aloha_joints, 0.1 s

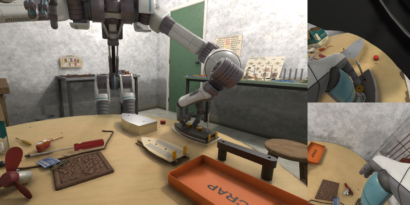R joints 81 58 -51 131 -127 93 -120, 613 -212 422, 0 0 -100, 100 0 0, 119, tips 21 -14 152, 30 130 154, 6 130 155. L joints 60 44 -55 81 95 -93 -84, 581 270 51, -22 10 -97, 43 90 0, 11, tips 22 -36 153, 23 -80 155, 8 -54 92. Torso joints 502. Base. Camera 1236 -54 291, -95 25 -21, 25 97 0
[1.050, 0.766, -0.954, 1.410, 1.662, -1.624, -1.472, 0.10, 0.022, -0.036, 0.153, 0.023, -0.080, 0.155, 0.008, -0.054, 0.092, 1.414, 1.011, -0.894, 2.286, -2.210, 1.629, -2.090, 1.00, 0.021, -0.014, 0.152, 0.030, 0.130, 0.154, 0.006, 0.130, 0.155, 0.502, 0.000, 0.000, 0.000]

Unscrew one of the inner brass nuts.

[1.094, 0.740, -1.007, 1.385, 1.644, -1.696, -1.555, 0.00, 0.021, -0.034, 0.153, 0.023, -0.076, 0.155, 0.008, -0.055, 0.093, 1.414, 1.011, -0.894, 2.288, -2.210, 1.629, -2.087, 1.00, 0.021, -0.014, 0.152, 0.030, 0.130, 0.154, 0.006, 0.130, 0.155, 0.502, 0.000, 0.000, 0.000]
